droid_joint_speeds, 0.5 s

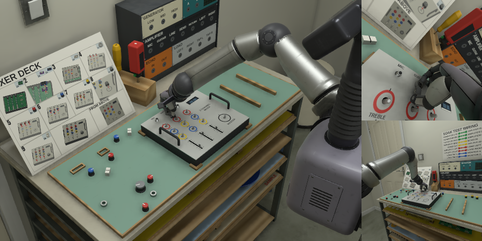R joints 118 23 27 81 -98 -40 93, 627 -207 46, 0 0 -100, 87 -48 0, 7, tips 14 23 90, 15 50 91, 5 37 61, -9 34 55. Torso joints 723. Base. Camera -32 743 970, 42 -65 -64, -84 -54 0

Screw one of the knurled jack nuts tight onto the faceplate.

[-0.02, -0.06, 0.01, -0.05, 0.07, -0.13, 0.14, 1.00, 0.004, 0.027, -0.018, 0.007, -0.023, -0.020, 0.000, 0.000, -0.009, 0.000, 0.000, -0.007, 0.000, 0.000, 0.000, 0.000]
